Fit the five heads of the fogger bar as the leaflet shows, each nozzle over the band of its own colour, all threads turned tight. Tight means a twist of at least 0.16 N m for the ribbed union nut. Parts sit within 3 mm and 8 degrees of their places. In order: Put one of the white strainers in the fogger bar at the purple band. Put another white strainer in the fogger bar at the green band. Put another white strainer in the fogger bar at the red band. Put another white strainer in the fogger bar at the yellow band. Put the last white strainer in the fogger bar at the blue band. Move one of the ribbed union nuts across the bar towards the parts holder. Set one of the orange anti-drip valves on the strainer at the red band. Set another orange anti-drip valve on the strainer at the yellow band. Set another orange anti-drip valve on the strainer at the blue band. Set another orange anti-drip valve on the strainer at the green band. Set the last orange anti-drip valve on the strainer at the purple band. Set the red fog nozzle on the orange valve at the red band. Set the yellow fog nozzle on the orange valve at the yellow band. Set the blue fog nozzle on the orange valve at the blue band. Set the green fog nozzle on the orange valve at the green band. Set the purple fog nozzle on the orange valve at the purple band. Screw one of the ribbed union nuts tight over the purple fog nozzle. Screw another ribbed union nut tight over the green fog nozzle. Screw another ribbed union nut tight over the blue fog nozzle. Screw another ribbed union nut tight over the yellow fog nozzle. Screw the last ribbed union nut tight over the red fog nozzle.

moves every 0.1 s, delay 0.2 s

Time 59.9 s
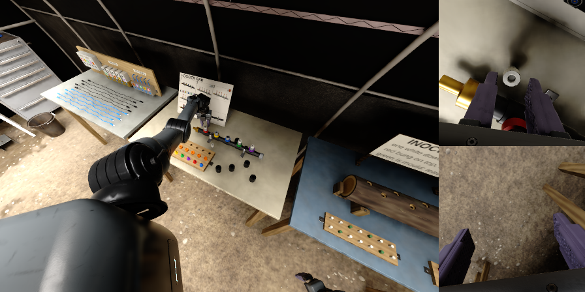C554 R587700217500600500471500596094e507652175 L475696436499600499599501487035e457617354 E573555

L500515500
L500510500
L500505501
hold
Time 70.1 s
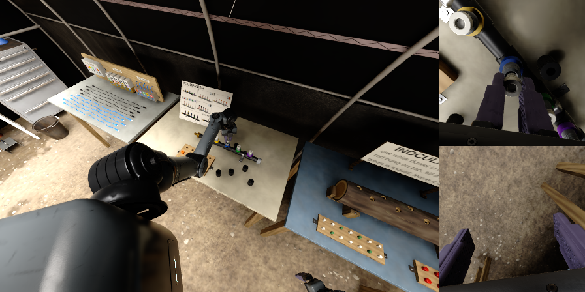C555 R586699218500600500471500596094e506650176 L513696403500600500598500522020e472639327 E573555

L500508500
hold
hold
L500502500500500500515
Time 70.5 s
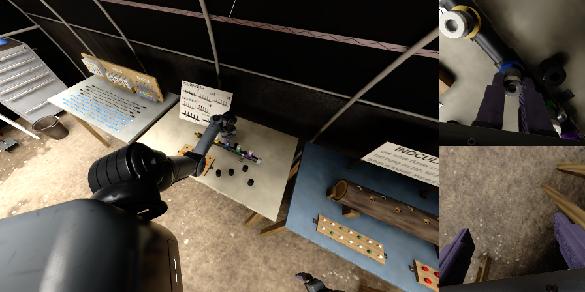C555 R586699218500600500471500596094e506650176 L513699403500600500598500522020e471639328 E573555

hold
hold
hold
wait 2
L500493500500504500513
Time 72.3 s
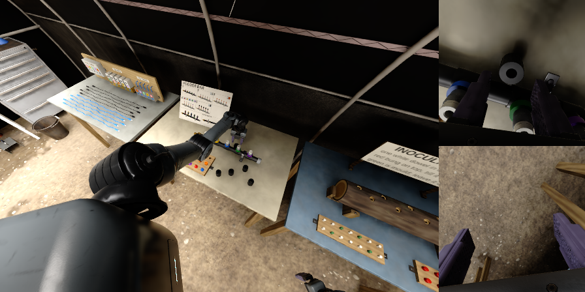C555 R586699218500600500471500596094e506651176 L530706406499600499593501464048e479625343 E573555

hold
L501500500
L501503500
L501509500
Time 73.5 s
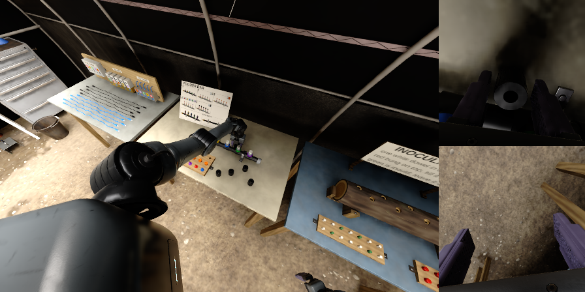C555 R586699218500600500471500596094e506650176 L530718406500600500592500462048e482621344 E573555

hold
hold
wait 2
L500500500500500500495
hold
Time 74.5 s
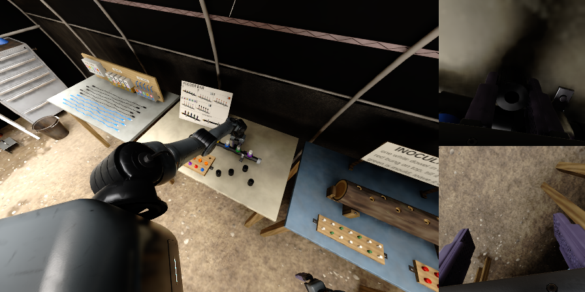C555 R586699218500600500471500596094e506650176 L530718406500600500592500462034e483621344 E573555

hold
L500497500
L501485500
L501472499e487513493
L499459498e488515490
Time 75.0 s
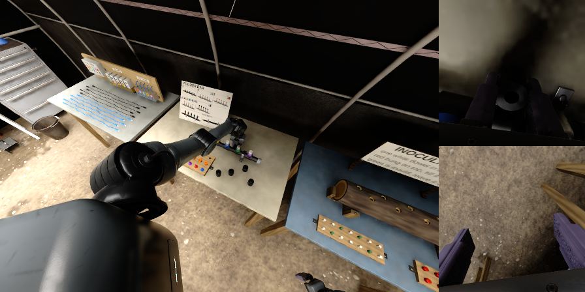C555 R586699218500600500471500596094e506651176 L530716406500600500592500462033e481622344 E573555

L498452495499500500500e494513489
L496449493e503512486
L493451489e514512479
L489464481
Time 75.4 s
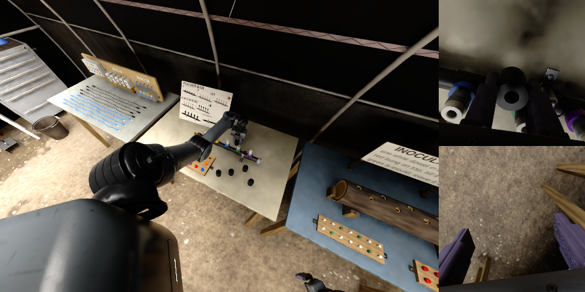C555 R586699218500600500471500596094e506651176 L530697405500600500592500462033e478629338 E573555

L486480473
L483504467
L482524466e490524463
L483537469
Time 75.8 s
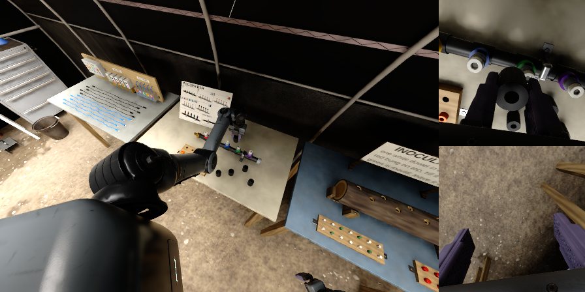C555 R586699218500600500471500596094e506651176 L525684396501600501593499462033e485637323 E573555

L486543473
L490546479
L492546484
L494540489
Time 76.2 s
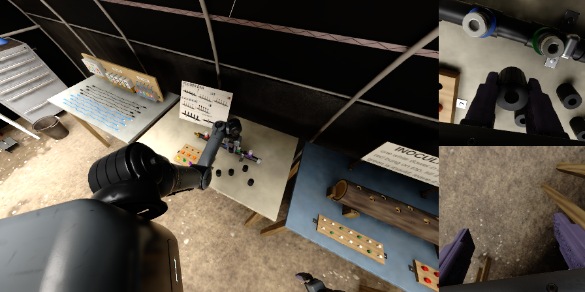C555 R586699218500600500471500596094e506650176 L518701383500600500592500462033e471645315 E573555

L497530494
L500516498
hold
hold
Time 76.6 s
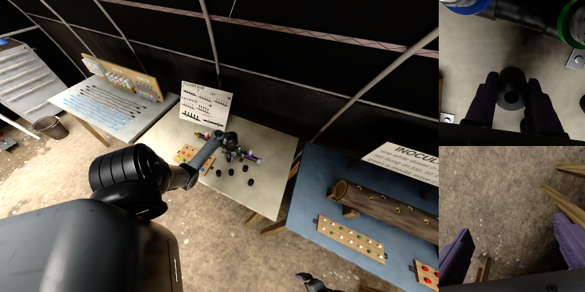C555 R586699218500600500471500596094e506650176 L515717378500600500592500462033e461646318 E573555

L500500500
L500500500500500500518
hold
hold
hold
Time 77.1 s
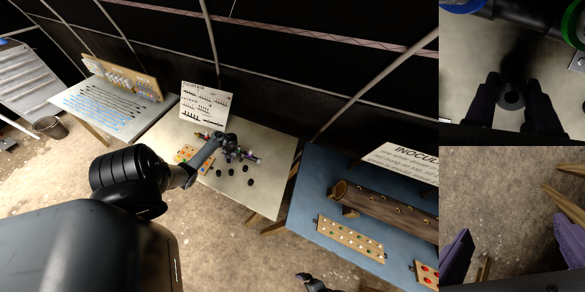C555 R586699218500600500471500596094e506650176 L516717378500600500592500462033e461646317 E573555

hold
hold
L500498500500499500500
L498489500500494500500
L494480501500488500484
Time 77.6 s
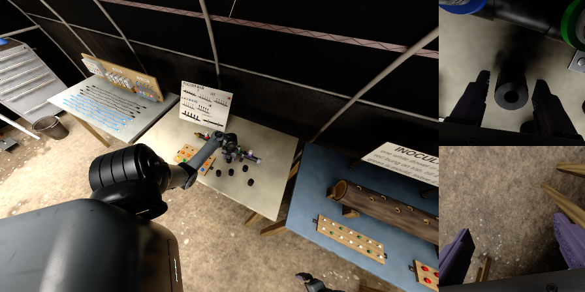C555 R586699218500600500471500596094e506650176 L516717378500600500593500462051e462646317 E573555

L481478503500485500500
L466480504500484500500
L455486504500484501500
L451490505500485501500
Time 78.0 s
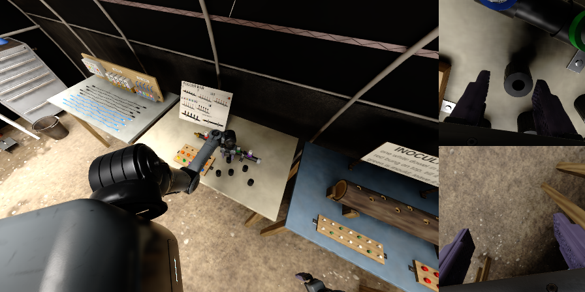C555 R586699218500600500471500596094e506651176 L510709379501600500598499480046e466648309 E573555

L451493506500485501500
L451495506500485501500
L450496505500485500500
L451498505500484500500
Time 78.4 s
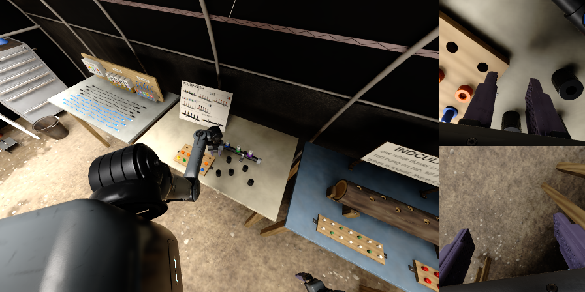C555 R586699218500600500471500596094e506650176 L488705381500600500600500504035e466650303 E573555

L452500506500484501500
L451501506500485501500
L451503506500485500500
L453505505500485500500
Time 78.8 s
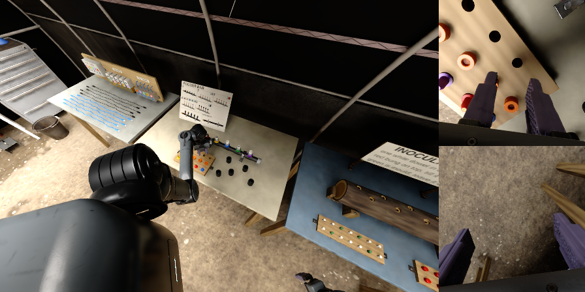C555 R586699218500600500471500596094e506650176 L466704384500600500596500528035e463650302 E573555

L463507504500485501500
L475509503500486501500
L488506501500491500500
hold
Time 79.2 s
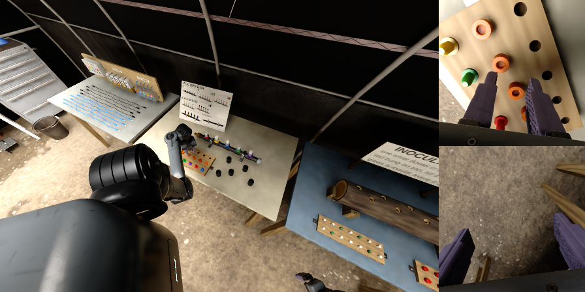C555 R585699218500600500471500596094e506650176 L448707385500600500587500549035e456651303 E573555

L501500501
hold
L500502500
L500510501
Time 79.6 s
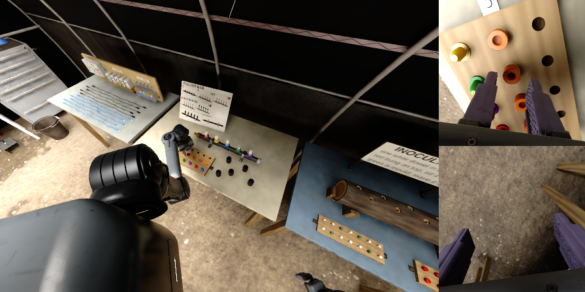C555 R586699218500600500471500596094e506651176 L446708386500600500584500554035e455651303 E573555

L499518502
L499517501
L500512500
hold
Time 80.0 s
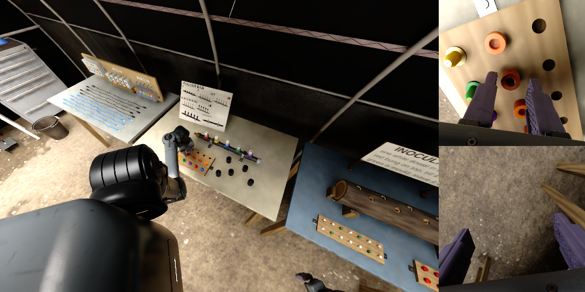C555 R586699218500600500471500596094e506651176 L445713386500600500584500554035e448650303 E573555

L500501500
hold
L500500500500500500465
hold
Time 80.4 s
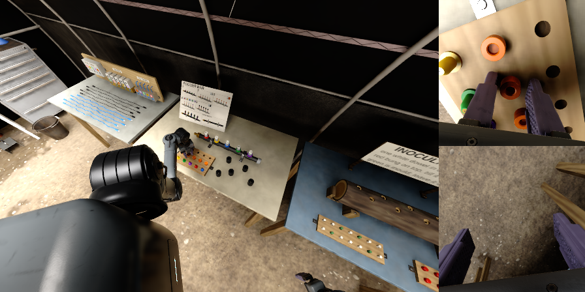C555 R586699218500600500471500596094e506651176 L446715386500600500584500554035e447650303 E573555

hold
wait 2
L500500500
L501492500
L501479501
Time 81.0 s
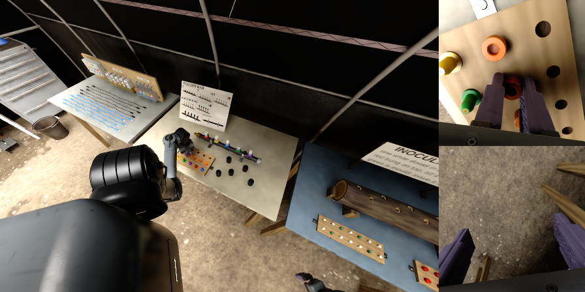C555 R586699218500600500471500596094e506650176 L446715386500600500584500554022e447650303 E573555

L506468507
L513463516
L521464526500500501500
L527471533
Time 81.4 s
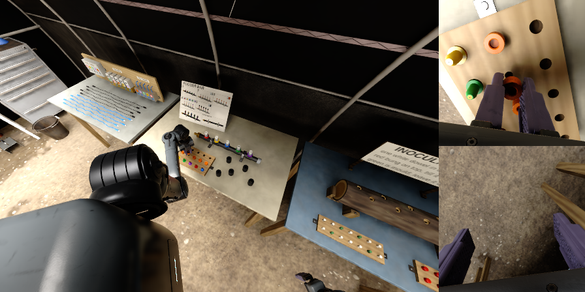C555 R586699218500600500471500596094e506651176 L448705388500600500584500554021e459649307 E573555

L530479536
L531485538
L532489540
L533493541
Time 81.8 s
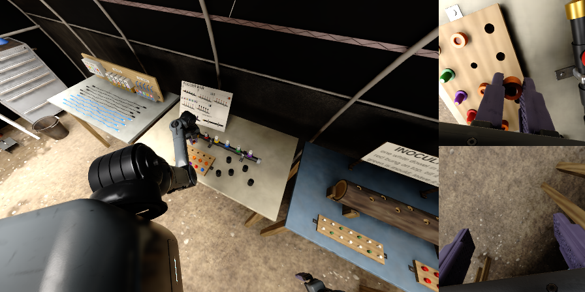C555 R586699218500600500471500596094e506651176 L460693403499600500584501554021e461644322 E573555

L529497536
L523500528
L515502517
L507501507
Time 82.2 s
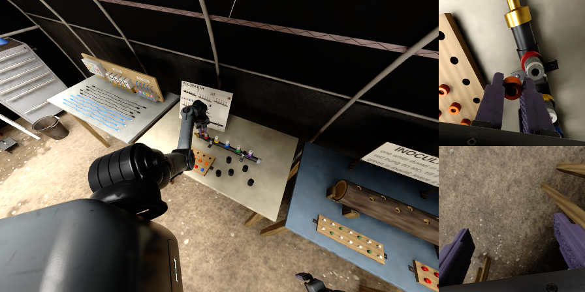C555 R586699218500600500471500596094e506651176 L473691420499600499584501554021e458634337 E573555

hold
hold
hold
L499506500
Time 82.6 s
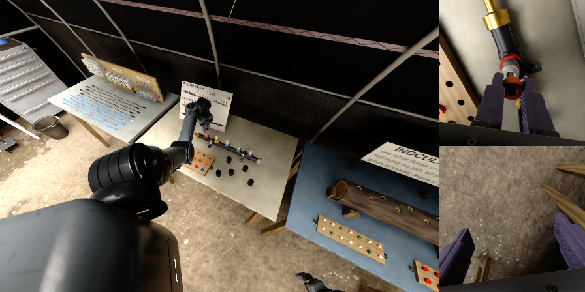C555 R586699218500600500471500596094e506651176 L476691423499600500584500554021e458633339 E573555

L498512499
L498512499
L500510500
L500508500e499503497
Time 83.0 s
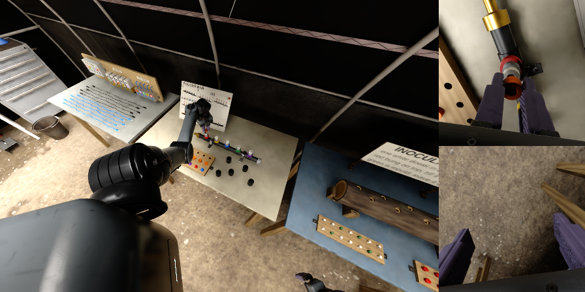C555 R586699218500600500471500596094e506651176 L475694423499600500584501554021e457633339 E573555

L500506499e500504496
L500505498e499502498
hold
hold
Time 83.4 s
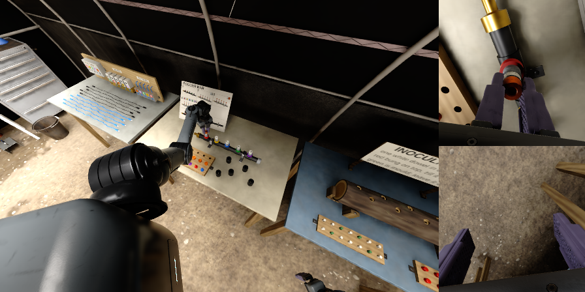C555 R586699218500600500471500596094e506651176 L475697423500600500584500554021e456634338 E573555

L499509495
L499514493
L499513493
L499512494499500500500
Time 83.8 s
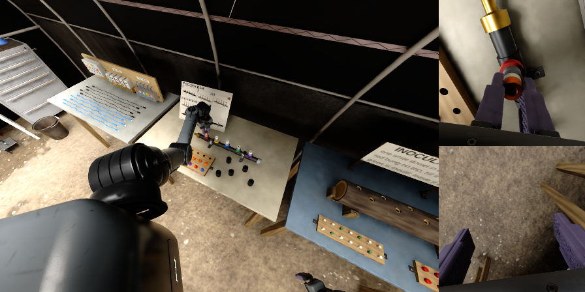C555 R586699219500600500471500596094e506650176 L475697422500600501584500554022e456634337 E573555

L499507496
L500502499
L500501499
hold
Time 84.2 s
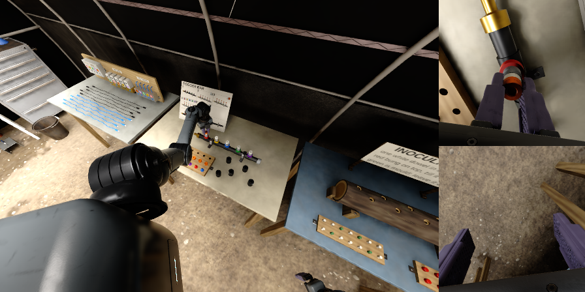C555 R586699218500600500471500596094e506651176 L475698422500600501584500554021e456634338 E573555

hold
L500501499500500500514
hold
hold
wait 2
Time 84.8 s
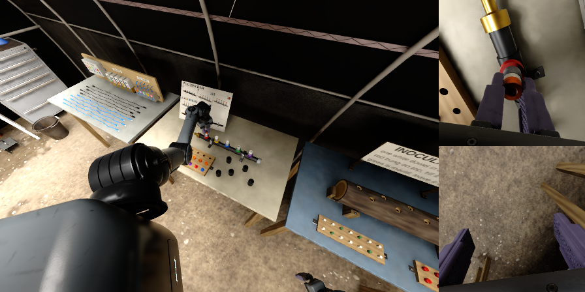C555 R586699218500600500471500596094e506651176 L475698422500600500584500554033e456634338 E573555

hold
L499493500500499500500
L498481499500497500500
L493475495500496500500
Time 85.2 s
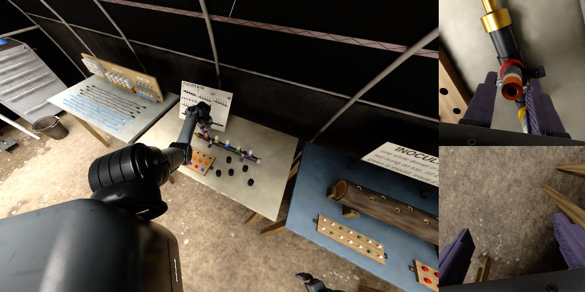C555 R586699218500600500471500596094e506651176 L475696422500600500584500554035e456634338 E573555

L483477486499495500500
L471486478499495500500
L464498472500495500500
L461507470500495500500
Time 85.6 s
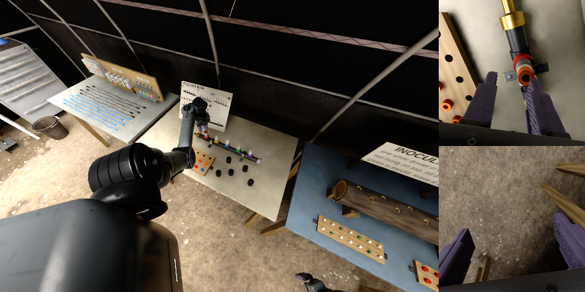C555 R586699218500600500471500596094e506651176 L468687417500600500580500560035e460638332 E573555

L462513471499495501500
L463517473499496501500
L464520473500495500500
L466523474500495500500
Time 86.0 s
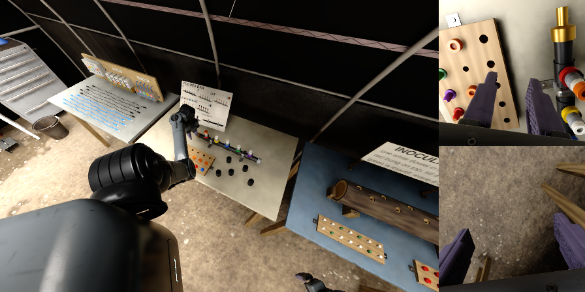C555 R586699218500600500471500596094e506650176 L451692404500600500575500566035e459645320 E573555

L468527476500495500500
L474527481500495500500
L483525487500496501500
L492518494500497501500
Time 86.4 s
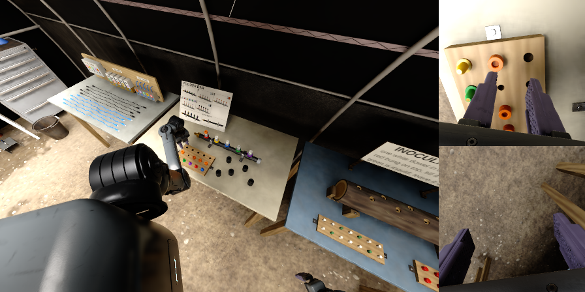C555 R586699218500600500471500596094e506651176 L437703393500600500570500572035e453649310 E573555

L498508498500498500500
hold
L500500500
hold
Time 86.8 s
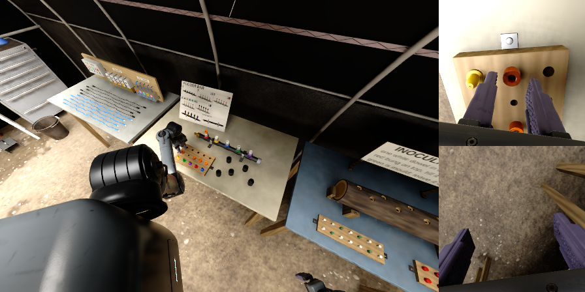C555 R586699218500600500471500596094e506650176 L435708392500600500567500574035e449649308 E573555

L500505500
L501515500
L500518500
L499514500
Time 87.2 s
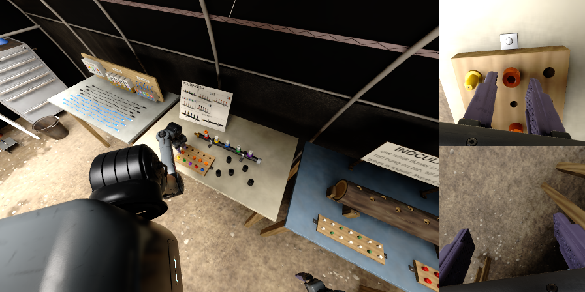C555 R586699218500600500471500596094e506651176 L435711392500600500568500574035e447649307 E573555

L500508500
L500503500
hold
L500500500500500500465
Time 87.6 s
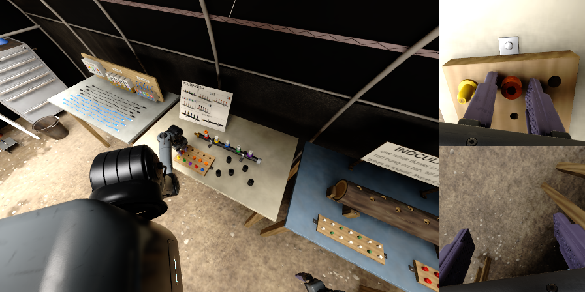C555 R586699218500600500471500596094e506651176 L435715392500600500568500574035e443649307 E573555

hold
hold
hold
hold
hold
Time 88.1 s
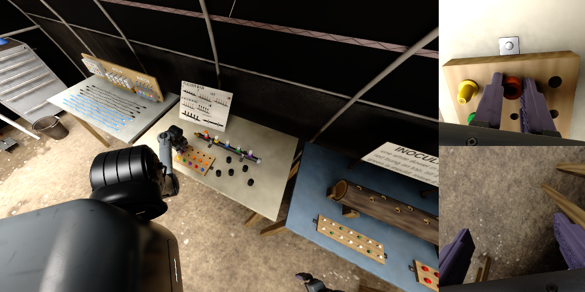C555 R586699218500600500471500596094e506651176 L435715391500600500568500574022e443649307 E573555

L500498500
L502485501
L505471502
L517464506
L531464510499500500500
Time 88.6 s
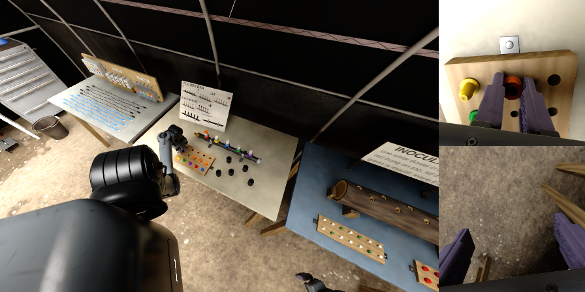C555 R585699218500600500471500596094e506650176 L435711392500600501568500574021e449649308 E573555

L541469514
L546475517
L548481518
L550486518
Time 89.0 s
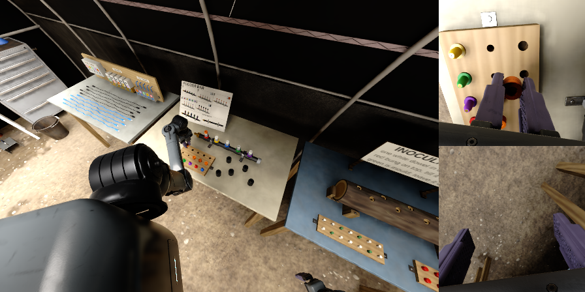C555 R586699218500600500471500596094e506651176 L450696397500600500567500574021e460647314 E573555

L551490518
L551491518
L551495518
L550498518
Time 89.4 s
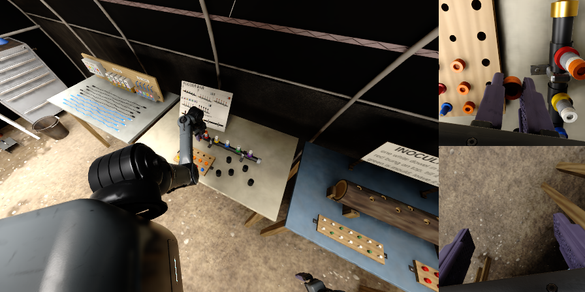C555 R586699218500600500471500596094e506651176 L472690405499600500567501574021e465643321 E573555

L540503514
L529507510
L515506505
hold
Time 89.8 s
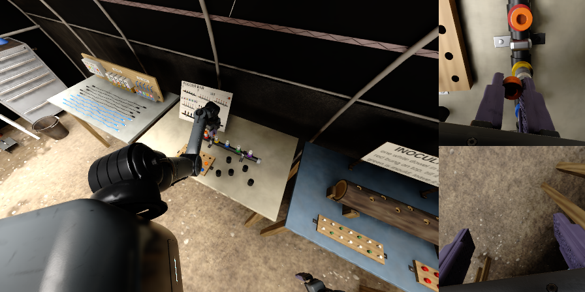C555 R586699218500600500471500596094e506651176 L492690412499600500567501574021e467638330 E573555

hold
hold
L500507500
L500512500
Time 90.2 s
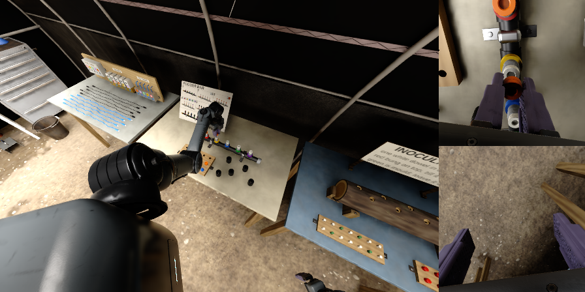C555 R586699218500600500471500596094e506651176 L494691413500600500567500574021e467638330 E573555

L499512499
L499510499
L499508499
L500506499
